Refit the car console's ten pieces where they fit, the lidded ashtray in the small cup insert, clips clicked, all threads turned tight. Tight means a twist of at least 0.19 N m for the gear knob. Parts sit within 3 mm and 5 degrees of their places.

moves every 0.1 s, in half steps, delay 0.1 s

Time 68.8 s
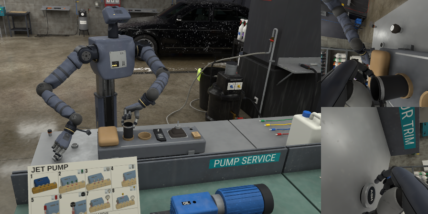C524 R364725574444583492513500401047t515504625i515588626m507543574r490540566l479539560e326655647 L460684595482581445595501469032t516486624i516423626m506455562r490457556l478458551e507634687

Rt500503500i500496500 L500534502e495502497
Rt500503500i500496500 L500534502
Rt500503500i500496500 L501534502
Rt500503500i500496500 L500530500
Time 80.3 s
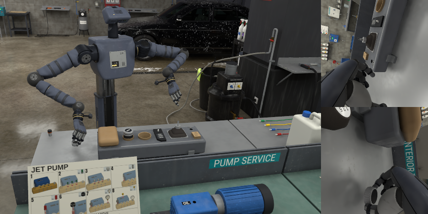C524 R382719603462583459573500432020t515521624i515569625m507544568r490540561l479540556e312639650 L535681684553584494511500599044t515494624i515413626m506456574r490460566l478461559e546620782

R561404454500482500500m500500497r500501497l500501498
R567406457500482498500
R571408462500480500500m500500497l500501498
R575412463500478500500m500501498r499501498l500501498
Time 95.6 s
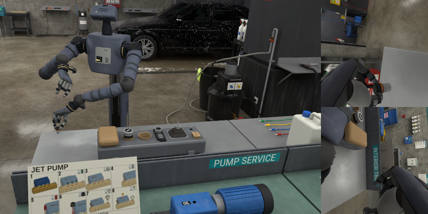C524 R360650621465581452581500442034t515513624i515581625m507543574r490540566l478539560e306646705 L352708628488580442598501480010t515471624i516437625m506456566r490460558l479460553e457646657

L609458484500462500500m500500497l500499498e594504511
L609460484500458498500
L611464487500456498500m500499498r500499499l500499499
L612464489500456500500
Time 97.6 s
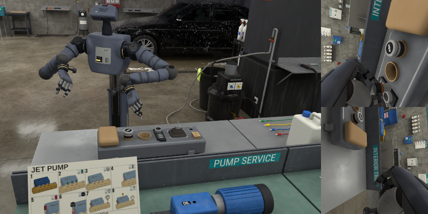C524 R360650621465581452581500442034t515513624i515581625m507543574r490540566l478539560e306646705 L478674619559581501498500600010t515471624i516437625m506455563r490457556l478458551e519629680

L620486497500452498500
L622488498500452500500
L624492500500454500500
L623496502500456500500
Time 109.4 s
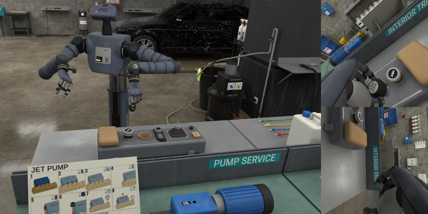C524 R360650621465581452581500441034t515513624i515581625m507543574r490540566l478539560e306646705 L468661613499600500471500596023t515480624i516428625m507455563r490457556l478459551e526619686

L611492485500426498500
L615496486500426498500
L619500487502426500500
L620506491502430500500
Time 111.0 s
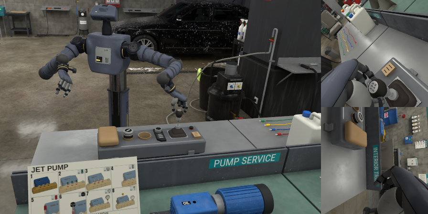C524 R360650621465581452581500441034t515513624i515581625m507543574r490540566l478539560e306646705 L533667612500600500400500495023t515480624i516428625m507455563r489457556l478459551e528618689

L496510499
L496512499500500498500
L498512500
L498512501t504475493
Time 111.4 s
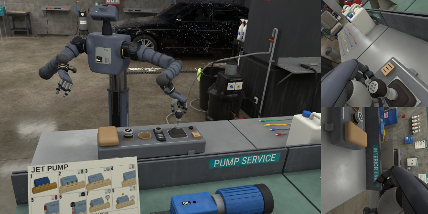C524 R360650621465581452581500441034t515513624i515581625m507543574r490540566l478539560e306646705 L533669612501600500400501495023t515480624i516428625m507455563r489457556l478459551e527619689

L500512502
L500510500
L500508500498508500500
L500504500498546500500
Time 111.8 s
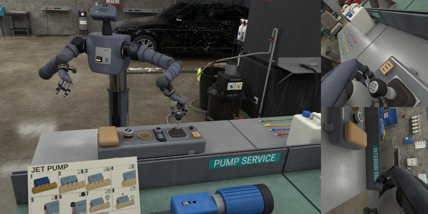C524 R360650621465581452581500442034t515513624i515581625m507543574r490540566l478539560e306646705 L532672612501600501400501495023t516480624i516428625m507455563r489457556l478459551e527620688

L500502500500586500500
L500502500502604500500
L500502500500608500500
L498502500500604502500
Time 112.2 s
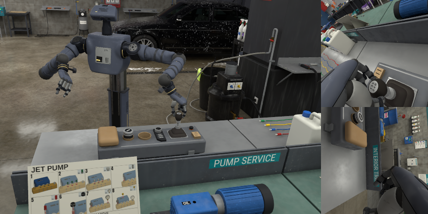C524 R360650621465581452581500442034t515513624i515581625m507543574r490540566l478539560e306646705 L533672612501600500411501546023t517480624i515428625m507455563r489457556l478459551e534609700

L498502501501598502500t500475493
L498502501500584502500
L498502501498568501500
L497502503500558500500
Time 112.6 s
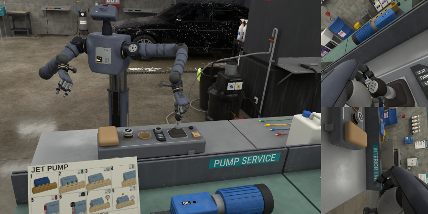C524 R360650621465581452581500442034t515513624i515581625m507543574r490540566l478539560e306646705 L533672612501600500464501593022t516479624i515428625m507455563r489457556l478459551e536596710

L498502501500554500500
L500502502500536500500
hold
hold
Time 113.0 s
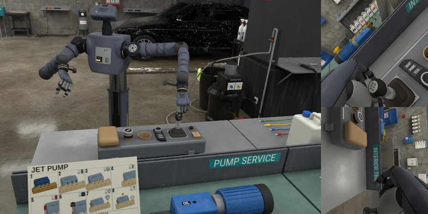C524 R360650621465581452581500441034t515513624i515581625m507543574r490540566l478539560e306646705 L533672611501600499501501600022t515479624i515428625m507455563r489457556l478459551e536595711

hold
L498502501503500503500t502485497i502516496
L498500500505500503500t500498500i500503500
L503498495t500501500i500499500
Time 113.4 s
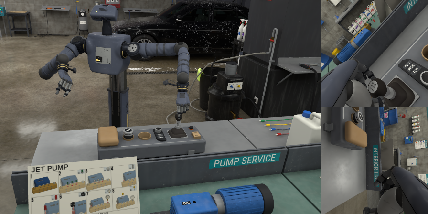C524 R360650621465581452581500441034t515513624i515581625m507543574r490540566l478539560e306646705 L533672611500600499502501600023t515479624i515427625m507455563r489457556l478459551e536596711

L509498488t500502500i500498500
L516498479t500502500i500496500
L521498472t499503500i500494500m500500502r500501501l500501501
L522498460t498503500i500493500m500501506l500501504
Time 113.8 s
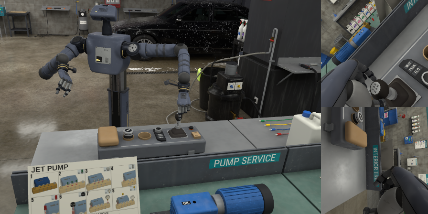C524 R360649621465581452581500442034t515513624i515581625m507543574r490540566l478539560e306646705 L535672609499600501502499600034t516488625i515424626m507455563r490457556l478459551e536600708

L518500453r500502506l500501503
L498500450t500495500m500500506r500501504l501501506
L474498456t502492500m500500506r500501506l501501504
L453498474t505491500r500501505l501501504
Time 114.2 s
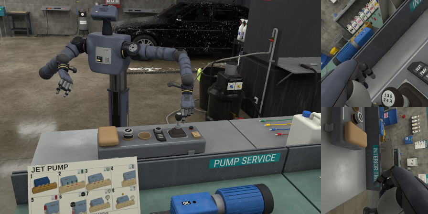C524 R361649621465581452581500442034t515513624i515581625m507543574r490540566l478539560e306646705 L537672600500600501502499600041t509494624i515418626m507456570r490459561l478460557e534608701

L444498494t510493501
L448500520t513499501
L464500543t513506501r500500501
L493502554t509510501
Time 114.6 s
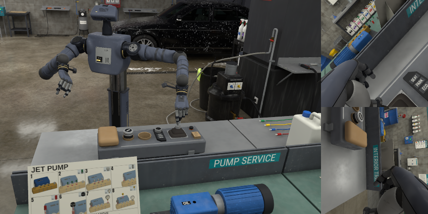C524 R360650621465581452581500441034t515513624i515581625m507543574r490540566l478539560e306646705 L528672598499600501503499600026t513478624i515418625m507456574r490460565l479461559e534608701

L521502549t503510501
L540502531t499508500
R502500499 L549502510t496505500
L543502484t494502500
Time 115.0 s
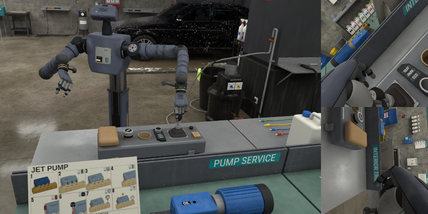C524 R360649621465581452581500441034t515513624i515581625m507543574r490540566l478539560e306646705 L531672608499600501502499600038t524490624i515418626m507456574r490460566l479461559e536600707

L532500463t493498500
L510500453t494494500
L490500450t496489500
L465500460t501488500
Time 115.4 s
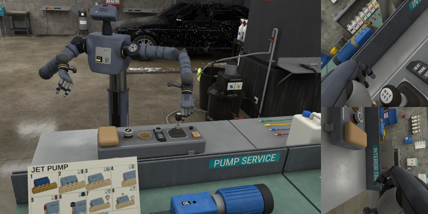C524 R361649621465581452581500442034t515513624i515581625m507543574r490540566l478539560e306646705 L538672603500600501502499600046t513498624i515418626m507456574r490460566l479461559e535605703

L448500479t506488501
R494500500 L441500506t511492501
R493500502 L447500530t513500501
L475504549t512507501
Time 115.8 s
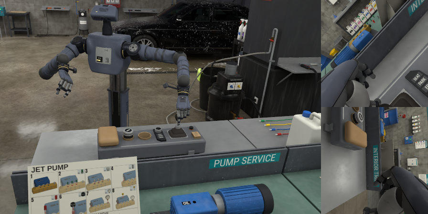C524 R361650621465581452581500442034t515513624i515581625m507543574r490540566l478539560e306646705 L530672597499600500502500600026t508478623i515418626m507456574r490460566l479461559e534609700

R501498504 L505504555t506510501
L533502541500494500500t502509501
R506500500 L552502523500486500500t498508501
L558502500500474500500t494505500
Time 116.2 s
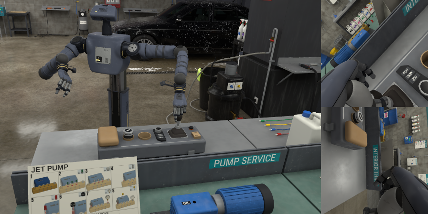C524 R360650621465581452581500441034t515513624i515581625m507543574r490540566l478539560e306646705 L529672607500600501501499600034t524486624i515418626m507456574r490460566l479461559e536600707

R499500498 L553502478500464500500t492501500
L537500460500460500500t491496500
R500500498 L517500451500458500500t493491500
R500502498 L488502456500458500500t498488500
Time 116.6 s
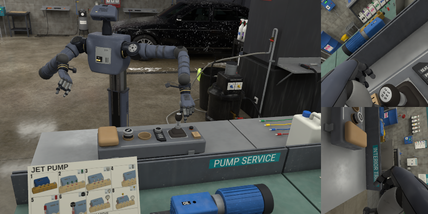C524 R361649621465581452581500442034t515513624i515581625m507543574r490540566l478539560e306646705 L541673604499600501473499596046t512498624i515418626m507456574r490460566l479461559e535606703

L466502471500458500500t505487500
R494502500 L454500495498458500500t511491501
L451500521498458500500
L466506545500456500500t513508502
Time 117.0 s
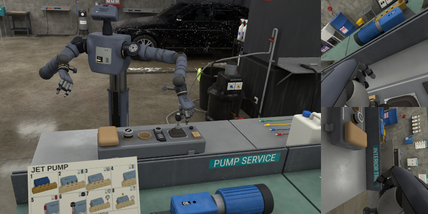C524 R361650621465581452581500442034t515513624i515581625m507543574r490540566l478539560e306646705 L537672599499600501449499586024t505476622i515418626m507456574r490460566l479461559e534610700

R500498502 L493506560500456498500t508518503
L526506560500456498500t501519502
L549504550500458498500t496515500
R506498501 L561502528502458499500t493508500
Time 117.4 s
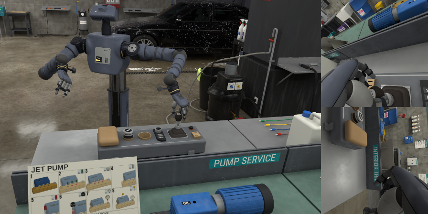C524 R360650621465581452581500441034t515513624i515581625m507543574r490540566l478539560e306646705 L534673608499600500425499566035t525487625i515418626m507456574r490460566l479461559e535606702

R504500499 L561500503502458500500t492500500
L543500478500458500500t493493500
R499502498 L522500460499458498500t498488500e478556449
L494502459499456498500t505487501e468556438
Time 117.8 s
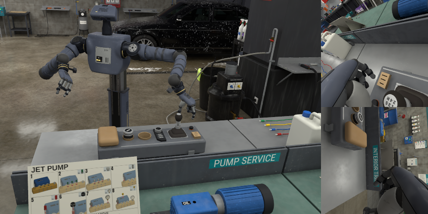C524 R361649622465581452581500442034t515513624i515581625m507543574r490540566l478539560e306646705 L546673611499600501409499541048t509500623i515418626m507456574r490460566l479461559e534609700

L468500465500456500500t511491501
R495502497 L446502484500458500500t513499501
R492502498 L434506506500458498500t512508501
L435508527500458498500t506517502
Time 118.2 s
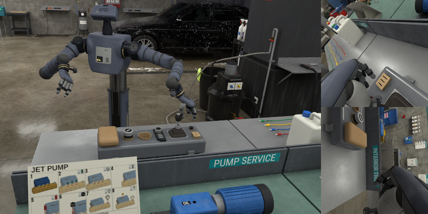C524 R361649621465581452581500442034t515513624i515581625m507543574r490540566l478539560e306646705 L543672606499600500401499511020t515472622i515418626m507456574r490460566l479461559e528619689

L448508541500460498500t498519502
R503498503 L476500531500476500500t496511501
L495498511500490500500t495502500
L504500501t495498500
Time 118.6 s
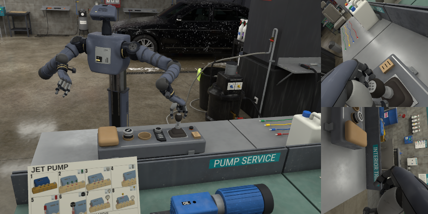C524 R360650621465581452581500441034t515513624i515581625m507543574r490540566l478539560e306646705 L532674611500600500401500486039t520491624i515418626m507456574r490460566l479461559e526622686

Lt497497500
L498498500t499498500
L505494505
L513494514
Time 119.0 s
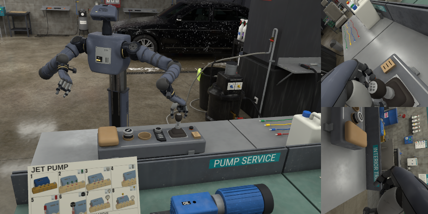C524 R360650621465581452581500441034t515513624i515581625m507543574r490540566l478539560e306646705 L533674612500600501401500484037t515489624i515418625m507456574r490460566l479461559e526622686

L518496519
L517498523
L525500525
L533500525t499495500
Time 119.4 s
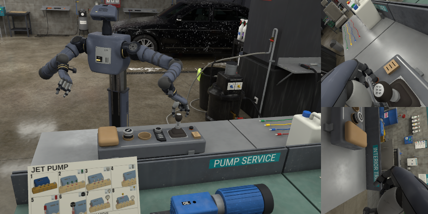C524 R360650621465581452581500442034t515513624i515581625m507543574r490540566l478539560e306646705 L536673615500600500401500484040t516492624i515418626m507456574r490460566l479461559e528619690

L544500515500500500500t499492500
L548500500t501490500
L540500479t505489500
L528502464t507491500
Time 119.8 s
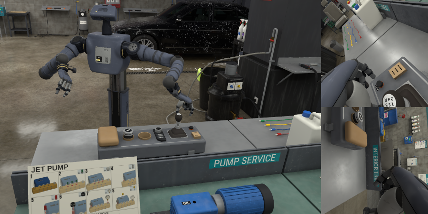C524 R360649621465581452581500442034t515513624i515581625m507543574r490540566l478539560e306646705 L543673618499600501401500485039t509492624i515418626m507456574r490460566l479461559e531616693

L509502457t508495501
L493502453t507500501
L493500455t504504501
L494500459t502505500
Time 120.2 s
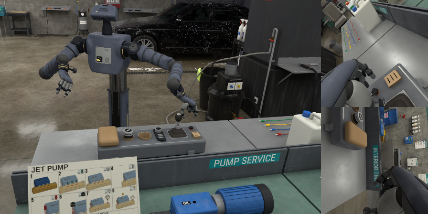C524 R361650621465581452581500442034t515513624i515581625m507543574r490540566l478539560e306646705 L546673609499600501401499484029t518482624i515418626m507456574r490460566l479461559e524622685

L479500470t499505500
L457500483t497504500
L446498503e499498496
L448498520
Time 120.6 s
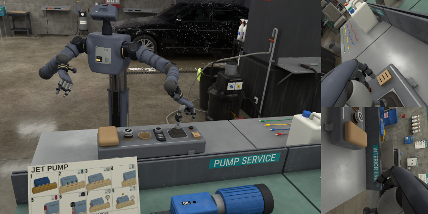C524 R360650621465581452581500441034t515513624i515581625m507543574r490540566l478539560e306646705 L541673603499600501401499484035t517487625i515418626m507456574r490460566l479461559e521624680

L462500536
L477504544
L490502531
L497500512
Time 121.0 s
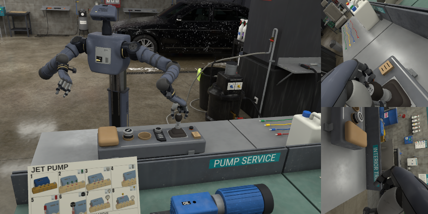C524 R360650621465581452581500441034t515513624i515581625m507543574r490540566l478539560e306646705 L533673610500600500401500484036t516488625i515418625m507456574r490460566l479461559e525622685

hold
hold
L507498506
L515494514
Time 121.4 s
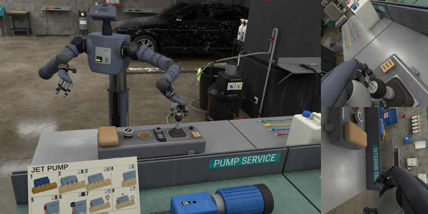C524 R360650621465581452581500442034t515513624i515581625m507543574r490540566l478539560e306646705 L532674611500600500401500484036t516488625i515418626m507456574r490460566l479461559e525622686

L520494519
L519498521
L521500522
L524500520t499494500
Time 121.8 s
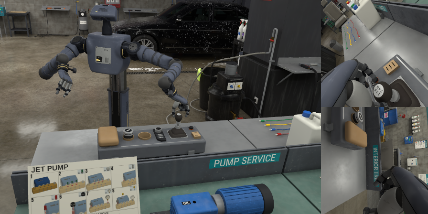C524 R360650621465581452581500441034t515513624i515581625m507543574r490540566l478539560e306646705 L536673615499600500401499484041t516493625i515418626m507456574r490460566l479461559e528619690

L529500516t499492500
L534500511t500490500
L537500516t503488500
L533500523t506487500
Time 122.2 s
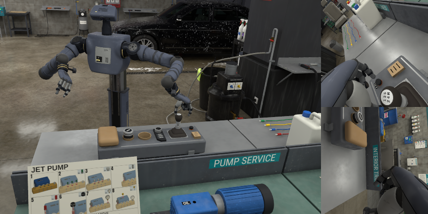C524 R360650621465581452581500441034t515513624i515581625m507543574r490540566l478539560e306646705 L541673619499600500401499485041t510493624i515418626m507456574r490460566l479461559e531615694

L497502520
L456500510t501502500
L441498489t500505500
L446498468t499505500
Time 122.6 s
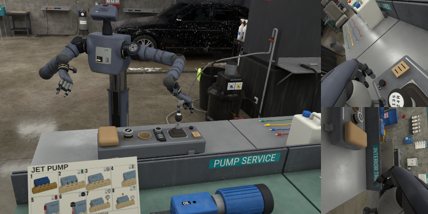C524 R361650621465581452581500442034t515513624i515581625m507543574r490540566l478539560e306646705 L540673622499600500401500484031t516483624i515418626m507456574r490460566l479461559e532613696

L467502450
L487506445
L498504467
L501500490
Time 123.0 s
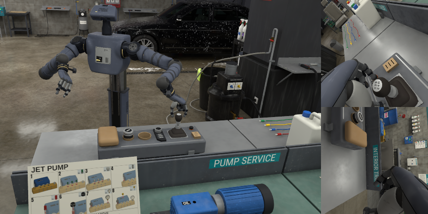C524 R360650621465581452581500441034t515513624i515581625m507543574r490540566l478539560e306646705 L532673613499600501401500484036t515488624i515418626m507456574r490460566l479461559e526622687

hold
hold
hold
hold
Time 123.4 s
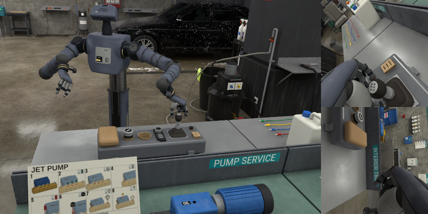C524 R360650621465581452581500442034t515513624i515581625m507543574r490540566l478539560e306646705 L532673611500600500401500484036t515488624i515418626m507456574r490460566l479461559e525622686

R500500500 Le498516501
Le495526503
L498500501e493528502
Le492526500
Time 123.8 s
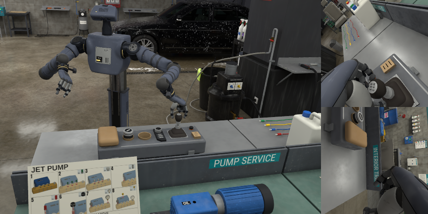C524 R360650621465581452581500442034t515513624i515581625m507543574r490540566l478539560e306646705 L532674611499600500401500484036t515488624i515418626m507456574r490460566l479461559e525625686

Le491530502
hold
Le496512501
hold
